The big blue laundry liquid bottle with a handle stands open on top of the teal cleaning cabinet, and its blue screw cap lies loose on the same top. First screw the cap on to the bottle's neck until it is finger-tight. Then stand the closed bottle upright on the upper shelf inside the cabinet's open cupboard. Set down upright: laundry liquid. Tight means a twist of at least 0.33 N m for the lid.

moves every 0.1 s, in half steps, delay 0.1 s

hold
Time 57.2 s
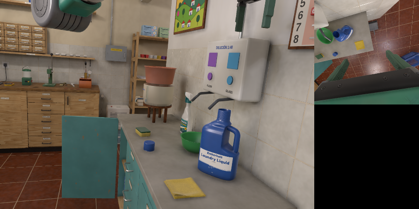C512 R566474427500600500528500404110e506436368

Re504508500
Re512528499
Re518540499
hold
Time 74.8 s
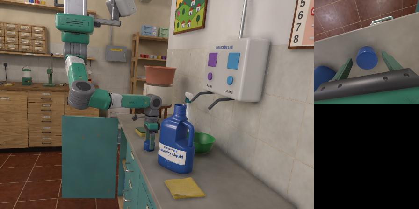C512 R498613536500600500474500596086e421544497

hold
hold
R500500502500500500460
R500500500500500500460
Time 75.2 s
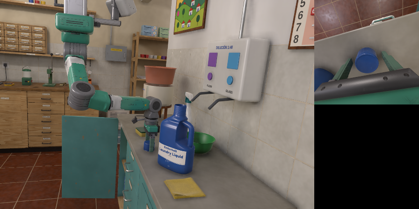C512 R498615536500600499474501596086e421545498

R500500500500500500460
R498500500500500500460
R500500500500500500490
R500500500500500500490
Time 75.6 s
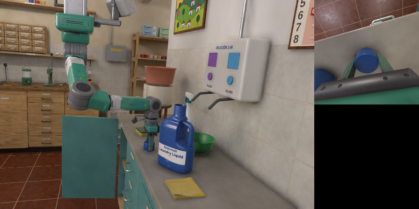C512 R498615536500600499474501596057e421546498

R500500500500500500490
hold
hold
hold
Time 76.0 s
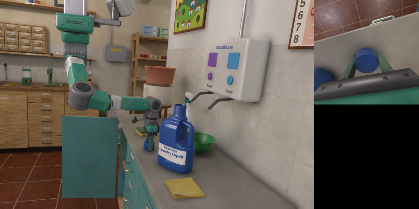C512 R498615536500600499474501596057e421546498

hold
hold
R500480500
R502458500
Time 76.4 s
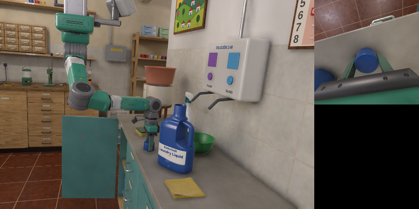C512 R498615536500600499474501596057e421546498

R504430496
R506412490500502500500
R515400483500506500500
R521398475500508502500
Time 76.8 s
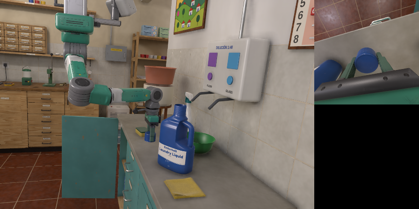C512 R499599535501600499475501597057e421540495

R527400469500510502500
R527402467500512500500e523428483
R530400465500512500500e523412481
R530400463500512500500e523418487
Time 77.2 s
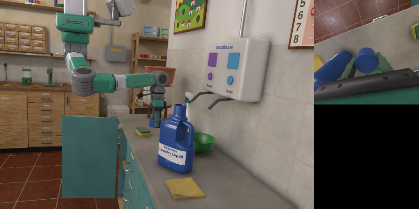C512 R504579529500600499482501598057e425529492

R530402465502512500500
R530400465500512500500e520428497
R530402465500510500500e522412499
R530402463500512500500e520420503
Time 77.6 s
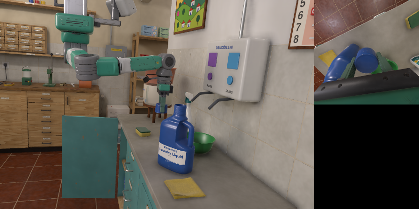C512 R510558522500600499490501600057e430514490

R532406459500514500500e522440507
R534412451500514500500e523448513
R541426440500518500500e527456517
R545446426498522500500e531462521
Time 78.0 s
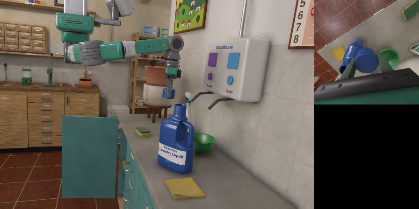C512 R517539513500600500500500600057e434499492

R550472418498524500500e537474526
R548494418498524498500e533484523
R535508433498518498500
R522510453498512500500
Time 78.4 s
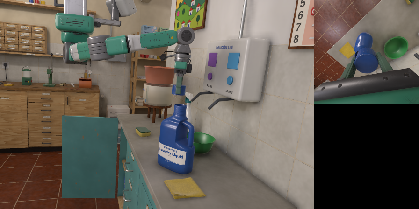C512 R526534497500600501517499599057e441494497

R511510476498506500500
hold
hold
hold
